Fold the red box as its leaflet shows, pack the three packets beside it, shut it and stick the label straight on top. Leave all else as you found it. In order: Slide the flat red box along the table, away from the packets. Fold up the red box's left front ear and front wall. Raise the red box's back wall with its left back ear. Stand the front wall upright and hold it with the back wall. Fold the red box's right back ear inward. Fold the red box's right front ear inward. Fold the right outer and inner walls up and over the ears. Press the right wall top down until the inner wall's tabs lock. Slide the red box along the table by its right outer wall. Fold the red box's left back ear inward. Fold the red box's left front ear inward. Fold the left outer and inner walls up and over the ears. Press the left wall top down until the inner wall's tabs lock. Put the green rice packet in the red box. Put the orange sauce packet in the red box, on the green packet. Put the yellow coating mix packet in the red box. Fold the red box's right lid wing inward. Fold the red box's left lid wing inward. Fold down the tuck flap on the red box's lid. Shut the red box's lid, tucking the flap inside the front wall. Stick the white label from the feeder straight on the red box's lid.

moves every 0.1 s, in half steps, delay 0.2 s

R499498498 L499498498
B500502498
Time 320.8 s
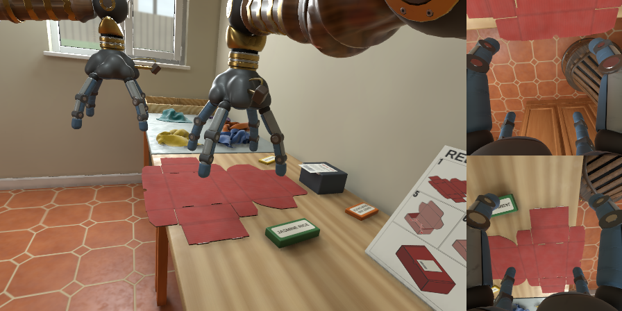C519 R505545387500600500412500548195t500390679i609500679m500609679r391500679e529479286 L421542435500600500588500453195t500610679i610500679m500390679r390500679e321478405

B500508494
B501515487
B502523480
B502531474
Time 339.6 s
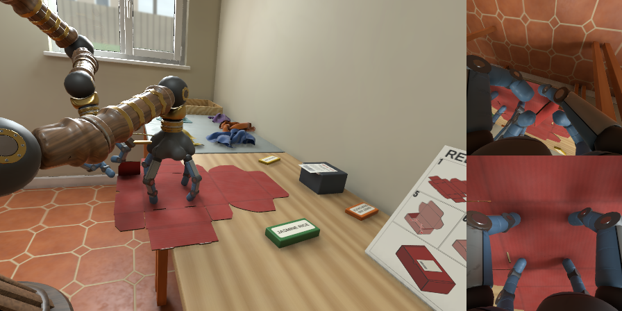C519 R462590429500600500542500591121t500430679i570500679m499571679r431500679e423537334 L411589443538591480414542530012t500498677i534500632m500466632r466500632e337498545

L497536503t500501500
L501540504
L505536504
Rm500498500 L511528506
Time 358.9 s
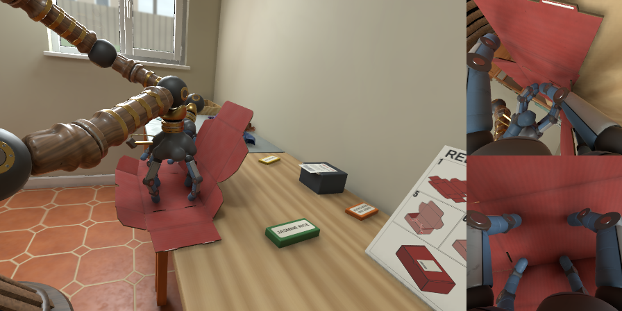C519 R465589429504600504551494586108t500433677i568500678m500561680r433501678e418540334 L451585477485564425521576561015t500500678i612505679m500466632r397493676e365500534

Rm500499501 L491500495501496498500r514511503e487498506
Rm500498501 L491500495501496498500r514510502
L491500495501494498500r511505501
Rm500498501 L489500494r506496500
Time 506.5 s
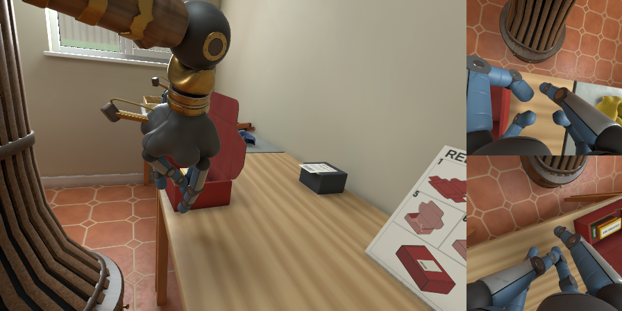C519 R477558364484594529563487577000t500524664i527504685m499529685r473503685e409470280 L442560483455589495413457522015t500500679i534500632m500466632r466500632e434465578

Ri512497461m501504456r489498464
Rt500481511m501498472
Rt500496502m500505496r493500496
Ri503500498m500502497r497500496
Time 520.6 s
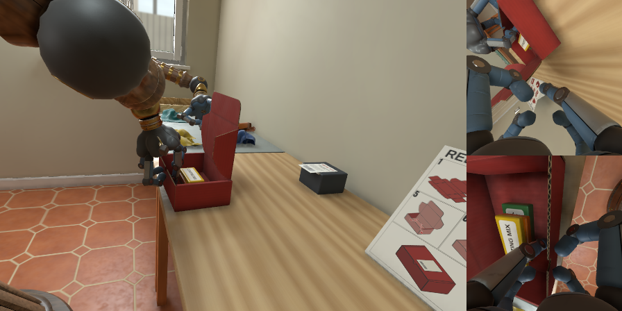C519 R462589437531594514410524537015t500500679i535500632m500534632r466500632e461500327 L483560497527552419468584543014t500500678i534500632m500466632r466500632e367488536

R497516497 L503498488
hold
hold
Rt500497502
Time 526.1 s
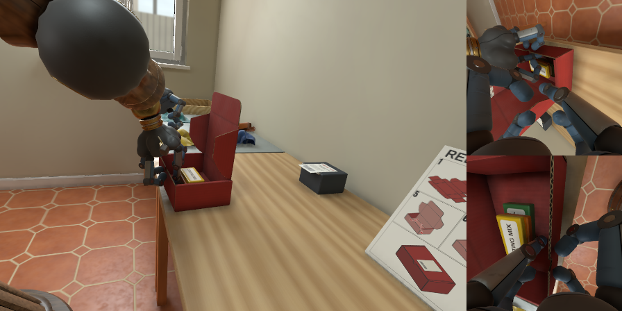C519 R463582437531594514410524537020t500494682i535500632m500534632r466500632e463496327 L447560472544563436422562507014t500500678i534500632m500466632r466500632e326472549

R497408497501514502500t500505498 L499536468488482507500
R499420498506534508500 L506530473495492503500
R497436497511554512500t500501499 L506526479
R495442496513564512500 L502524486
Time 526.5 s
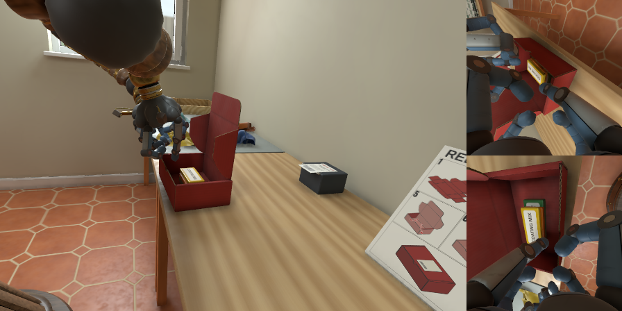C519 R462562436531594513416521549015t500499680i535500632m500534632r466500632e466490326 L446569465551557436419558487014t500500678i534500632m500466632r466500632e325481546

R497440497513566512500 L500522494
R504438501511566513500e493514525 L498512499
R515436506508566515500e505484533 Lt500503502
R535434516505564518500e525440536
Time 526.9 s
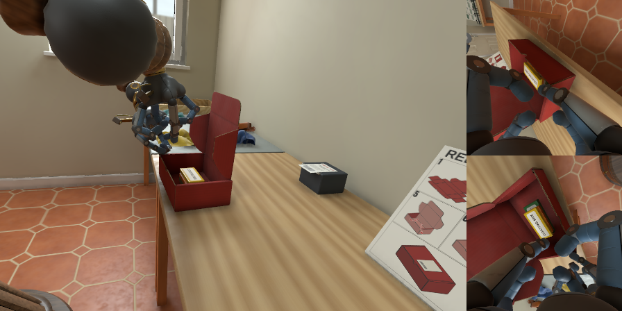C519 R462549436526596508448507585015t500500678i535500632m500534632r466500632e464495329 L447573463551557436420558487010t500495676i534500632m500466632r466500632e325484545

R556428524503564520500e539400538 Lt500506504
R567420529502564521500e532404542 L500504500t500507504
R570418530504564522500e522416541 Lt500509505
R571420528504562522500e516422540 Lt500511506
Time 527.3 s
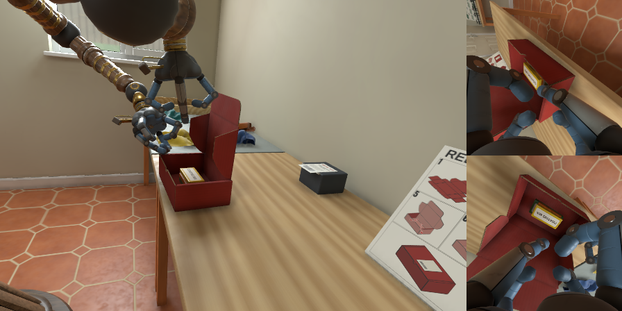C519 R473533441514599501496500600015t500500678i535500632m500534632r466500632e470478338 L447573463551557436420558487009t500494676i534500632m500466632r466500632e325484545

R568426525503558519500 Lt500512507
R539454515503536511500 Lt500513507
R512486503
R499500496501500498500 Lt500515507
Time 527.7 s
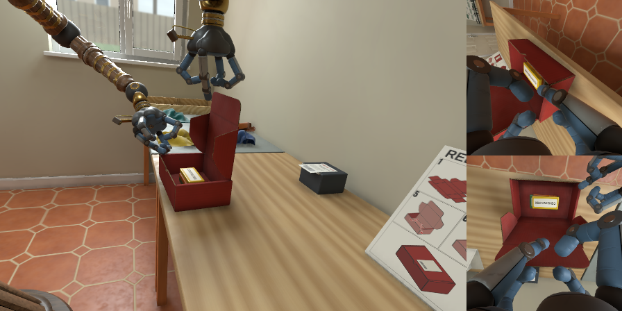C519 R486518447499600500536500593015t500500678i535500632m500534632r466500632e472466345 L447573464552557436420558487010t500495676i534500632m500466632r466500632e325484545

Lt500513507
R499500498 Lt500515508
Lt500516508
Lt500514507
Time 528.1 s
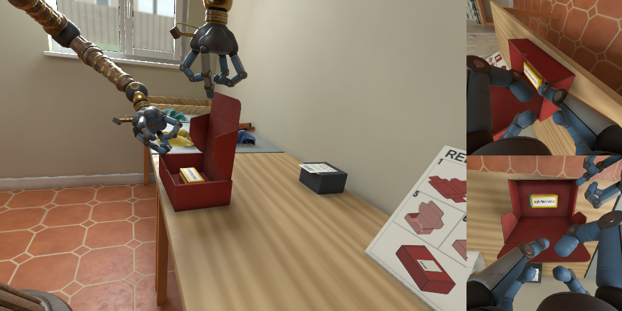C519 R486518447500600500536500593015t500500678i535500632m500534632r466500632e472466345 L447573464552557436420558487010t500496677i534500632m500466632r466500632e325484545

R501500496 Lt500515507
hold
hold
Lt500518508
Lt500519509
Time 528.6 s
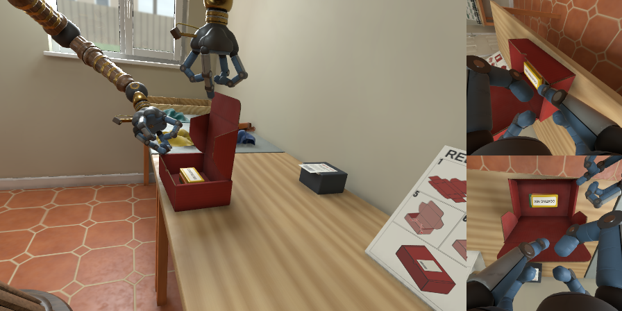C519 R486519447500600500535500593015t500500678i535500632m500534632r466500632e472466345 L447573464552557436420558487011t500496677i534500632m500466632r466500632e325484545

R510502503496500507500 Lt500520509
R530506511490500520500 Lt500518509
R539508515489500526500 Lt500519509
R534508514492500521500
R521508508494500513500 Lt500520509
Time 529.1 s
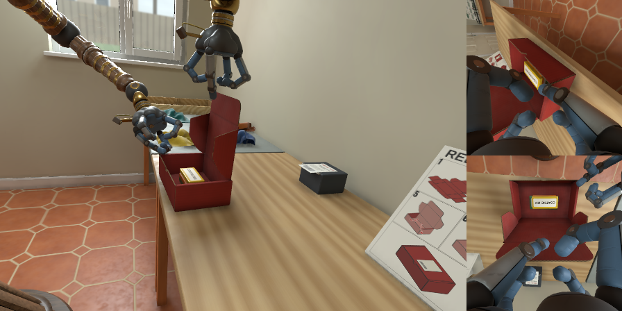C519 R490520448490599495535508593015t500500678i535500632m500534632r466500632e470464354 L447572464552557436420558487012t500497677i534500632m500466632r466500632e325484545

R510514503498500508500 Lt500521510
R504524499499500504500
R501534496e495510511
R497546497e495518505 Lt500522510
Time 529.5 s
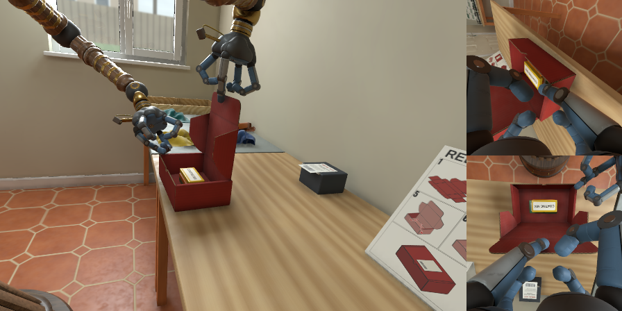C519 R494523450479597491534516593015t500500678i535500632m500534632r466500632e468464360 L447572464552557436420558487012t500498677i534500632m500466632r466500632e325484545

R495556496e494526500
R493554494505500491500 Lt500523510
R491532493511500474500 L497510497501500502500
R486514490516500465500 Lt500524510
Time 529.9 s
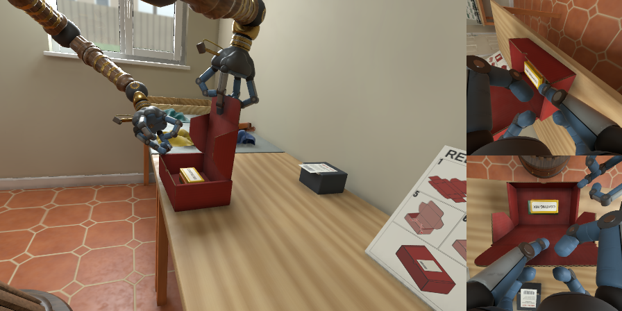C519 R494534450480598491534516593015t500500678i535500632m500534632r466500632e468470358 L447572464552557436420559487012t500498678i534500632m500466632r466500632e325484545

R482508489520500460500 Lt500524510
R480510488521500454500e509522426 L497510497t500525510
R478512490522500450500e504522428
R478516490526500445500t500501500e498530433 Lt500525510
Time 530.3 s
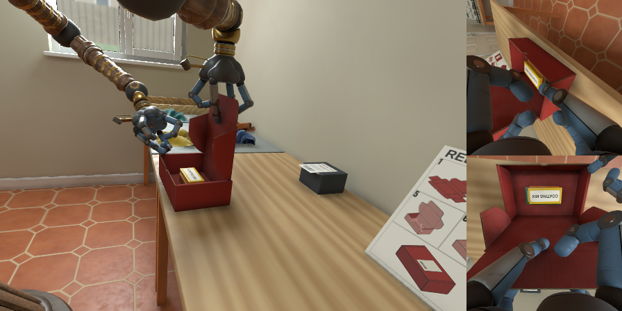C519 R492538449508600503535494593015t500499679i535500632m500534632r466500632e471475341 L447572464552557437420558487013t500498678i534500632m500466632r466500632e325484545

R478522490528500439500e498522441
R480528488527500441500e496522457 Lt500524510
R484530491524500444500e494520476
R488532492524500444500e501498498 Lt500523510
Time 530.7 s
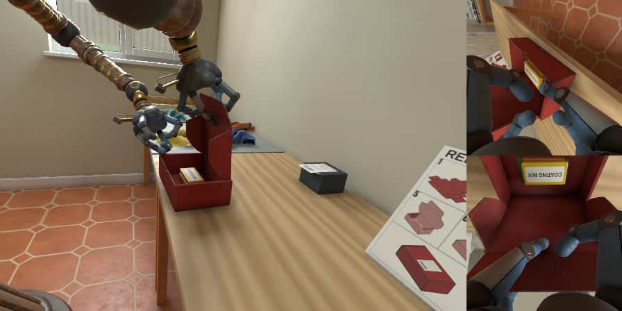C519 R488540447549585522526462589016t500499679i535500632m499535633r464501632e470480328 L447572464552557437420559487014t500499678i534500632m500466632r466500632e325484545

R490532493524500444500m502498500r502498500e505484520 Lt500522510
R491532495524500444500e497508532 Lt500524511
R497532497525500443500m503498499e484542535 Lt500521510
R501538498524500444500r503498499e475560537 Lt500524510
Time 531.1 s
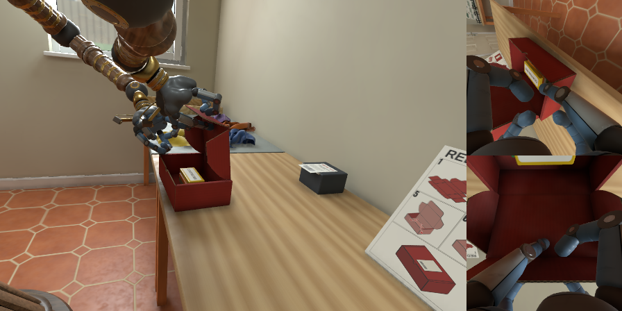C519 R486544446577553535505440580015t500501679i535500632m499535633r464501633e470479330 L447572464552557437420558487014t500499677i534500632m500466632r466500632e325484545

R504550499518500457500m502498499e473558538
R506556500512500472500e479536546
R507536498506500485500
R503508497498502499500 Lt500522510
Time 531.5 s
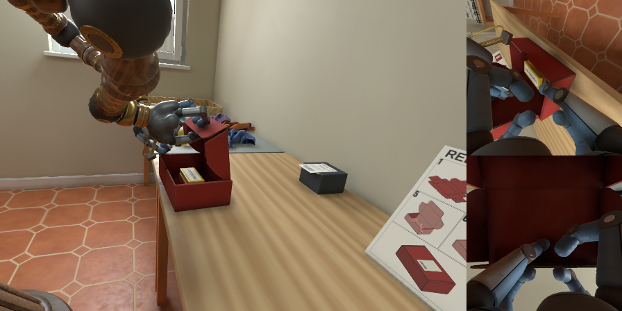C519 R486552447589519541483430569013t500501678i535500632m501534632r466500632e466490338 L447572464552557437420558487014t500499677i534500632m500466632r466500632e325484545

R490476491487502525500m499500500
R477450485478502548500m499501500r500499501e530438459
R470440481474500555500e530428459 Lt500521510
R468440482474500555500r499500501e524434465 Lt500522510
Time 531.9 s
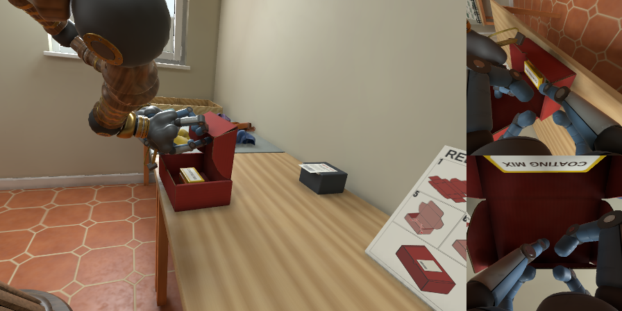C519 R484551446587529539490432573013t500501679i535500632m501533632r467499631e469484334 L447572464552557436420558487014t500499678i534500632m500466632r466500632e325484545

R463438483476500554500e520440474 Lt500523510
R455432481477500552500r499501500e516446482 Lt500524510
R460436480479500546500e512454489 Lt500525510
R471446484483500537500e507464496
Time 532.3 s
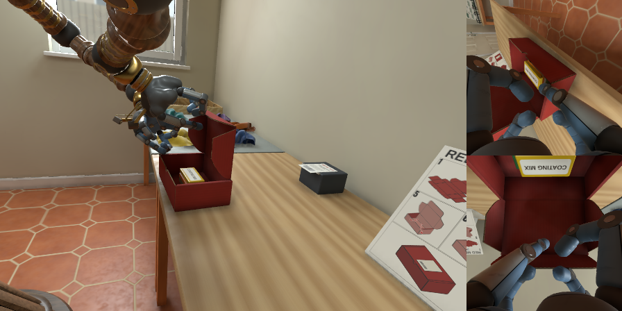C519 R475540442567567531514448584014t500501679i535500632m500534632r466499632e473471328 L447572464552557436420558487013t500498678i534500632m500466632r466500632e325484545

R488456492485500531500e506472502
R506460502485500529500e504474507
R521458508485502531500e506472510
R526456510487502532500e503472518
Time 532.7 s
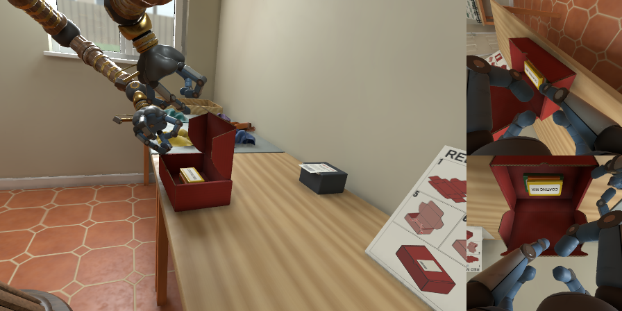C519 R470529439546586521526464590014t500501679i535500632m500534632r466500632e474464327 L447572464552557437420558487014t500499678i534500632m500466632r466500632e325484545

R528462512487500532500e503478519
R532472513488500528500e501484525
R537490515489500524500e499494533
R546506519490500522500e497498539
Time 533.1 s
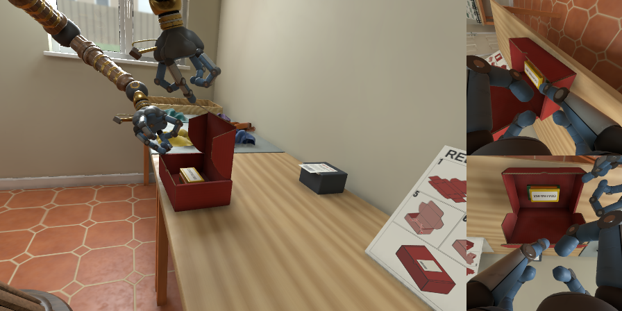C519 R475521441525596511533481592014t500501679i535500632m500534632r466500632e475458332 L447572464552557437420558487014t500499678i534500632m500466632r466500632e325484545

R556516524492500523500
R561518528490500522500
R565520527490500522500
R546516519493500517500
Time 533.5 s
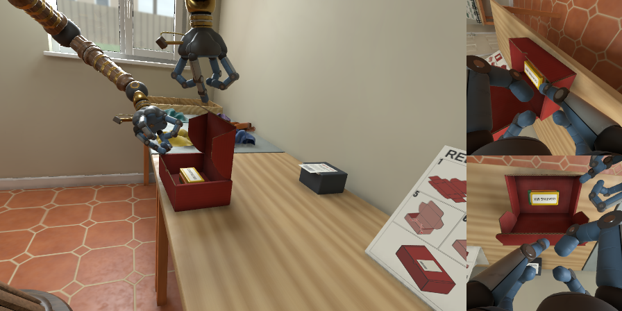C519 R485523446506600503535495594014t500501679i535500632m500534632r466500632e474459342 L447572464552557437420558487014t500499678i534500632m500466632r466500632e325484545

R519508505
hold
hold
R499498498
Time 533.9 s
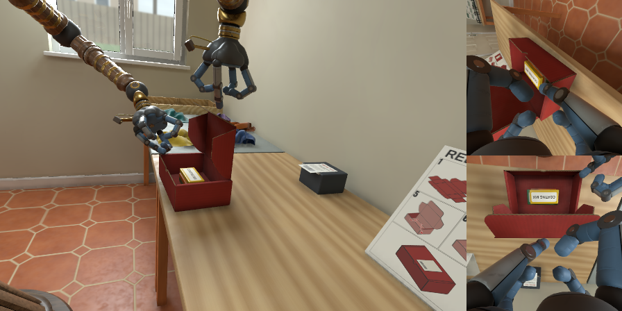C519 R493526450496600498535503594014t500501679i535500632m500534632r466500632e473460349 L447572464552557436420558487014t500499678i534500632m500466632r466500632e325484545

hold
R504502501500500500500
R521518508497500503500
R535530514496500507500e487502552
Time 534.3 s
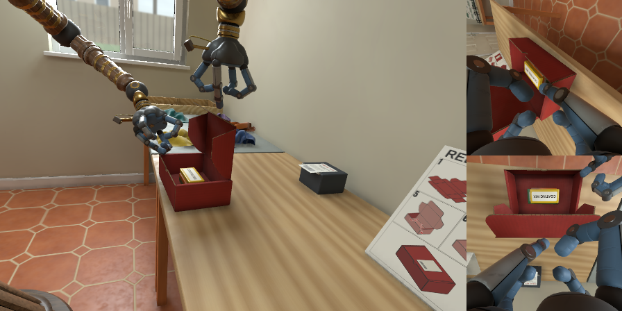C519 R493526450496600499535503594014t500501679i535500632m500534632r466500632e472460349 L447572464552557437420558487014t500499678i534500632m500466632r466500632e325484545

R534528514496502507500
R523520508498502506500
R506520502499500504500
R495520495499500502500
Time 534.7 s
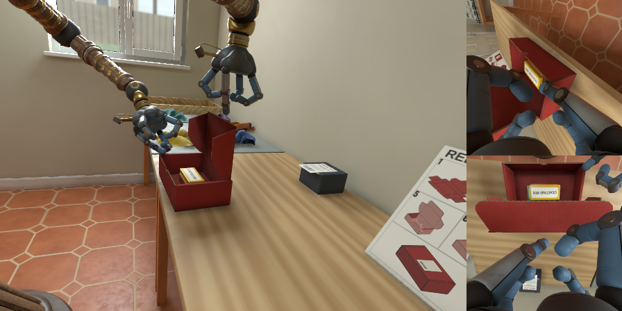C519 R500531453491600496535507593014t500501679i535500632m500534632r466500632e470460358 L447572464552557436420558487014t500499678i534500632m500466632r466500632e325484545

R488522492499500502500
R480522488497500503500
R467518484
R454514479
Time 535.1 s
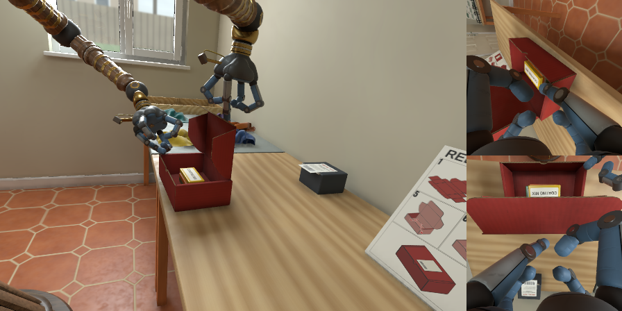C519 R498537452488599494535510593014t500501679i535500632m500534632r466500632e469464358 L447572464552557437420558487014t500499678i534500632m500466632r466500632e325484545

R438514468t500499500e508518457
R424520462e508520450
R420532461t500498501e503532453
R421542463499500504500t500497502e498540464
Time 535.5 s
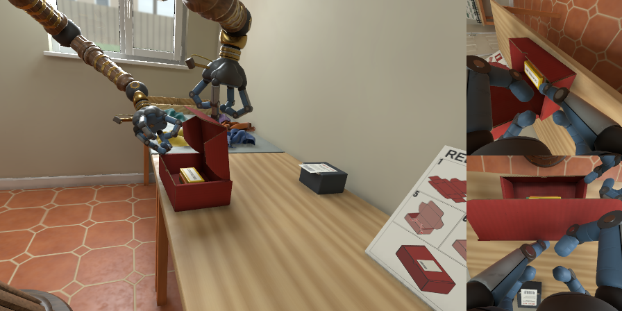C519 R487540447488599494535510593012t500502677i535500632m500534632r466500632e471468348 L447572464552557436420558487014t500499678i534500632m500466632r466500632e325484545

R433544471498500508500e494538476
R447540475497500510500t500496502
R462530481498500508500t500496502
R471520485496500507500t500495503 L498510501
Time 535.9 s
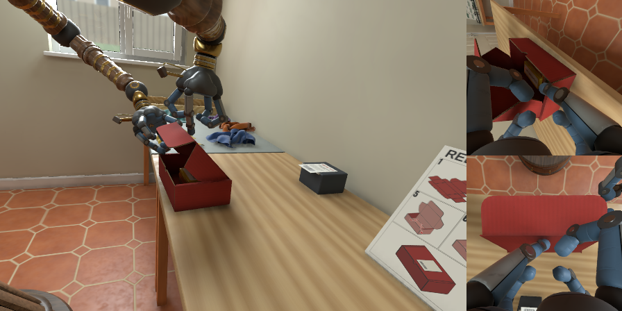C519 R470550439485599493535512593012t500502678i535500632m500534632r466500632e471476340 L447572464552557436420558487014t500499678i534500632m500466632r466500632e325484545

R475508487495500511500 L496502513501502502500e502498501
R473500486493500519500 L494494527503504503500t500523509
R462500481486500534500t500497501 L495492532503506503500t500520508
R456506479482500541500t500496502 L503494528503506505500t500518507
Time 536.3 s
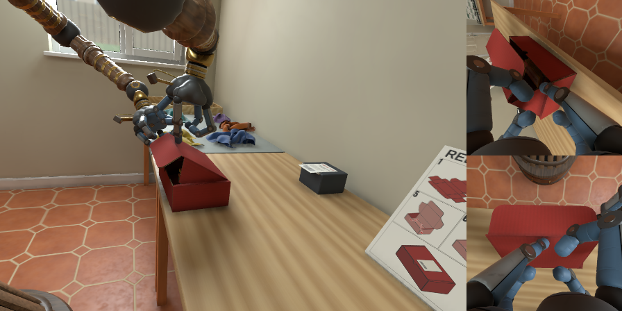C519 R464552436477597489534518592015t500499680i535500632m500534632r466500632e469479340 L447571467551558436419558488021t500507682i534500632m500466632r466500632e324483545

R470504487489500526500t500498501 L519492522504510507500t500502501
Rt500501499 L535494524505514512500t500483494
Rt500501499 L554496530505520518500t500482493e601478504
Rt500502499 L571496537508524523500t500483493e630480495
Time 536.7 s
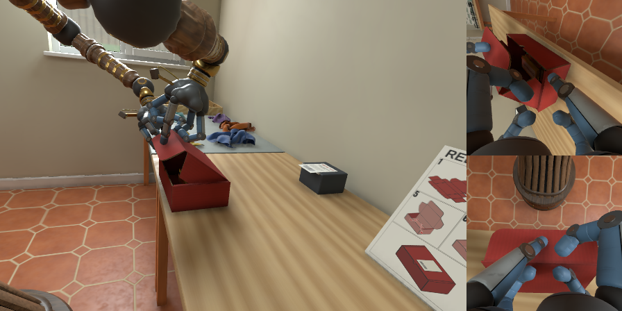C519 R457553434459589482529532590019t500495681i535500632m500534632r466500632e467483344 L449570472544561434416554494036t500521687i534500632m500466632r466500632e330481546

Rt500503498 L580496541510526524500e633504479
L578500541508526523500e636516466
Rt500503498 L574500533508526523500t500498499e639508456
Rt500503499 L570502518513526520500e638508446
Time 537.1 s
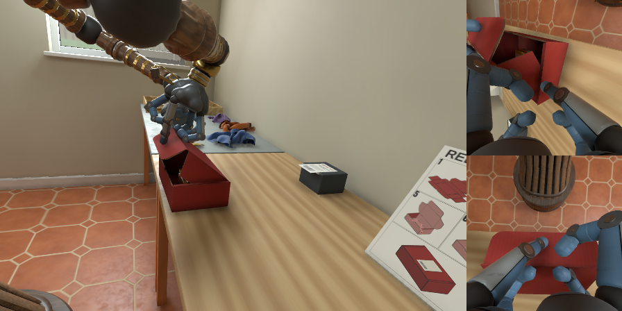C519 R457553434459589481529532590016t500498680i535500632m500534632r466500632e468483344 L464570481521570432409539513016t500501680i534500632m500466632r466500632e358480543

Rt500503499 L566506502515524519500e633514434
L566510496516522517500e631520421
L562512480518522516500e623518410
L555514461519522514500e615516404
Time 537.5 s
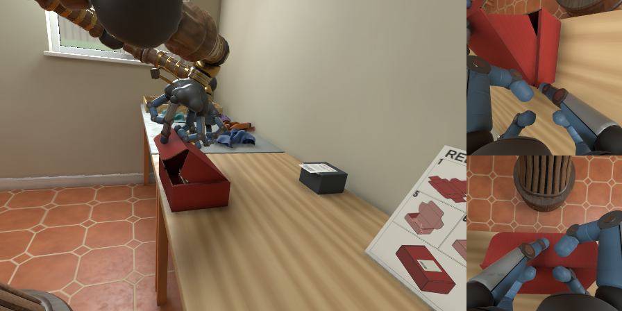C519 R457553434459589481529532590014t500500679i535500632m500534632r466500632e468483344 L479571485496576436408523533015t500500679i534500632m500466632r466500632e386482529

Rm499500501 L552518450520522512500e611512394
L548520435523520508500
L542518410523518507500
L532514403517514505500
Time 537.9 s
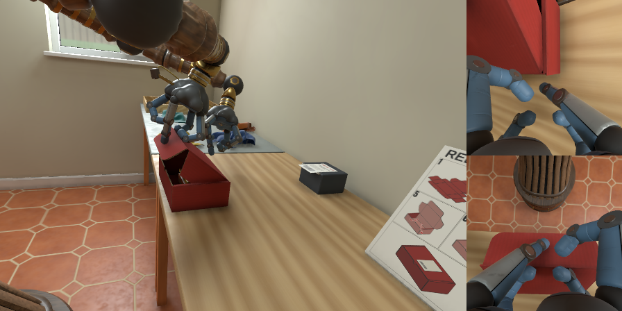C519 R457553434459589482529532590014t500500679i535500632m500534632r466500632e468483344 L491575477478582447414509550014t500500679i534500632m500466632r466500632e409484509

Rt500501499m500501500 L516508415512510501500
L505506433e528498460
L501504444
L499502458
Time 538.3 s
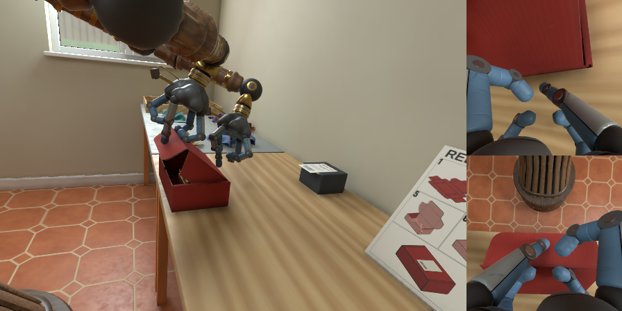C519 R457553434459589482529532590014t500501678i535500632m500534632r466500632e468483344 L497578457470587460419499559014t500500679i534500632m500466632r466500632e419483496

Rt500499500 L497502480
Rm501500500 L499498496500500500500
hold
Rt500501500
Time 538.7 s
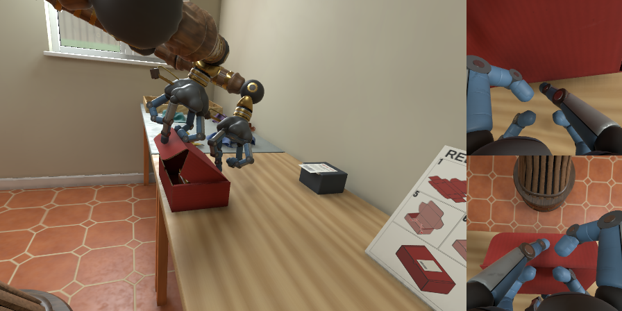C519 R457553434459589482529532590014t500501678i535500632m500535632r466500632e467483344 L498579452471587460419500558014t500500679i534500632m500466632r466500632e420484494

Rt500500501
Rt500502500
R497500497t500500501 L494496498
Rm500499500
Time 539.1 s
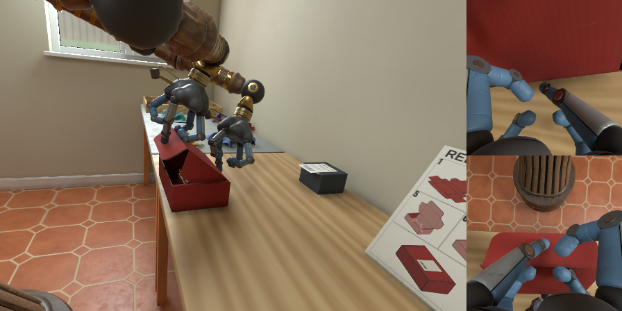C519 R457553434459589482529532590014t500501679i535500632m500535632r466500632e467483344 L498579452471587460419500559014t500500679i534500632m500466632r466500632e420484494

hold
Rt500504497 L498498499
Rt500499500
R497498495t500503498 L497498497
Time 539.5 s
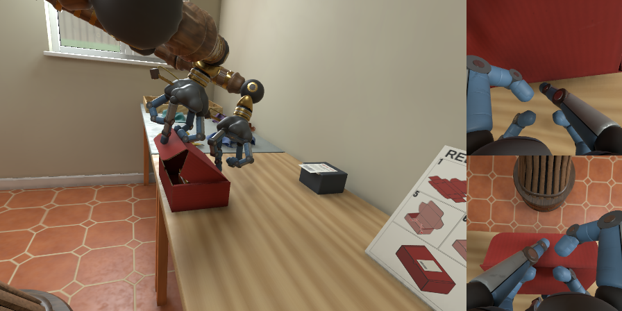C519 R457553434459589482529532590013t500501679i535500632m500534632r466500632e467483344 L497579452471587460419500559014t500500679i534500632m500466632r466500632e419484495

R495498495498502499500t500497501m499500500 L498498491500504500500
R495498495498506499500 L499496487500506500500
R501508496505504489500e504498487 L498496487500504500500
R510518501510500478500t500499500e505494481
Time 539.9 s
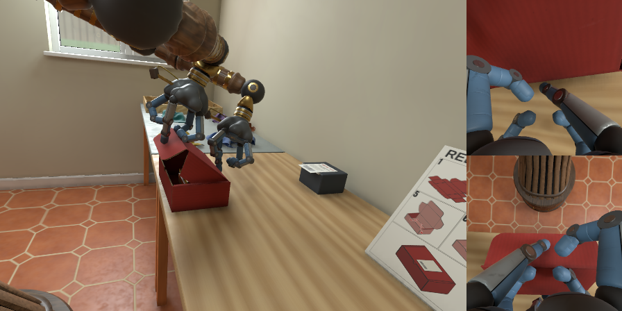C519 R457553433460590483532532589014t500500678i535500632m500534632r466500632e467483343 L498578451469586460421500561014t500500679i534500632m500466632r466500632e420484493

R515520504511500474500e504496485
R521516508511500476500t500501500 L498498499
R524512509508500477500m501500500
R526508510507500481500
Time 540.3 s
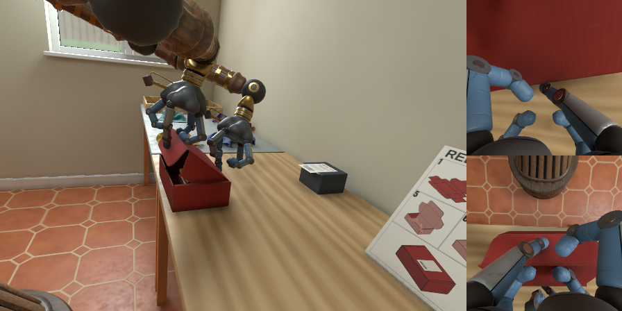C519 R460557435475596489536520591017t500498679i535500632m499534632r466500632e469482339 L497578450469587460421500561014t500500679i534500632m500466632r466500632e420484493

R515504504505500489500t500503498 Lt500501500
R506500500t500505498
hold
Rt500505498 Lt500502501
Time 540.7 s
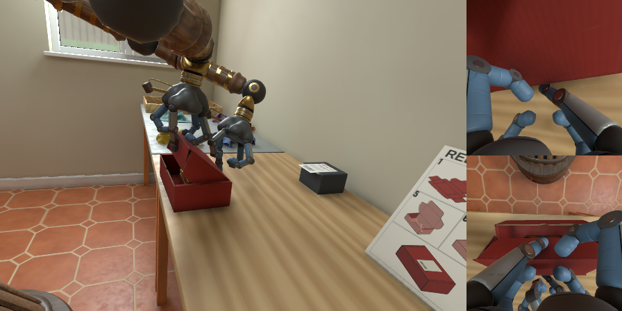C519 R464558436483598492537513592016t500498680i535500632m500534632r466500632e469481338 L498578451469587460421500561013t500499678i534500632m500466632r466500632e421484493

Rt500506496
Rt500508495 Lt500503501
R498500499t500507496
Rt500501499 Lt500503502
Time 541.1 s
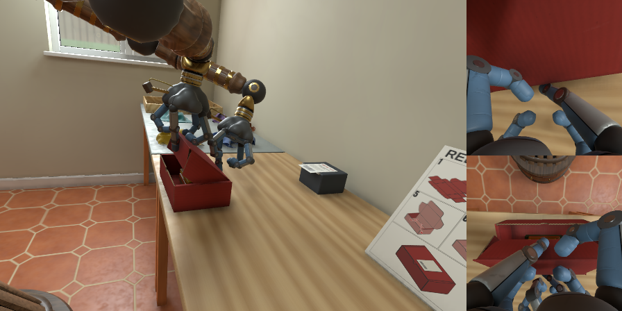C519 R465558436484598492537513592013t500501678i535500632m500534632r466500632e469481337 L498578450469587460421500561014t500499678i534500632m500466632r466500632e421484493

Lt500501501
R494510498501500498500
R489524495504500495500m499500500 Lt500502502
R483530493505500491500
R482530491505500489500e498512487 Lt500503502
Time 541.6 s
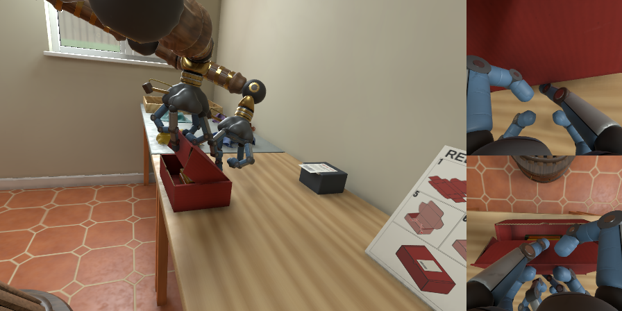C519 R464560436485599493537512592015t500500679i535500632m500534632r466500632e469483337 L498578451469587460421500561014t500499678i534500632m500466632r466500632e421484493

R480530490506500485500 Lt500505502
R480528490507500481500 Lt500504502
R476526489508500479500m501500500
R473524486510500480500 Lt500503501
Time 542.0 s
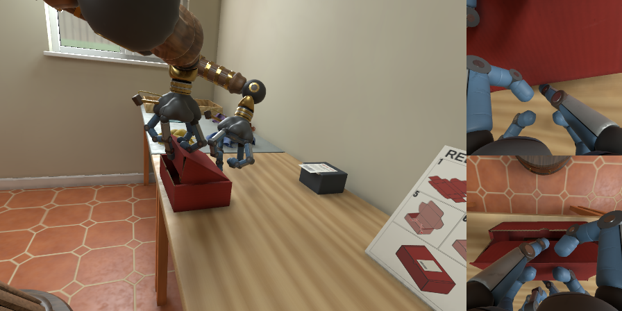C519 R460567435497600498538503592015t500499679i535500632m499534632r465500632e468485333 L498578450469587460421500561015t500501679i534500632m500466632r466500632e420484493

R472524488509500482500 Lt500500499
R474524489506500485500
R479528492505500491500 Lt500501500
R487532494504500495500t500499500m501499500e495512496 Lt500501500
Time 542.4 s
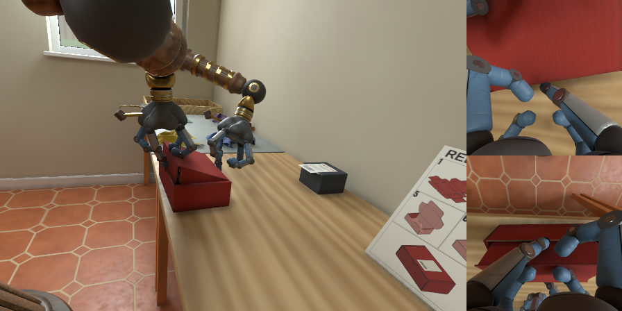C519 R456573432511599504538492592014t500501678i535500632m500535632r465500632e467489328 L497578450469587460421500561016t500501679i534500632m500466632r466500632e420484493

R493532496502500494500t500498501e496510501 Lt500499500
R497530497 Lt500499500
R497530497501500498500
R497528497
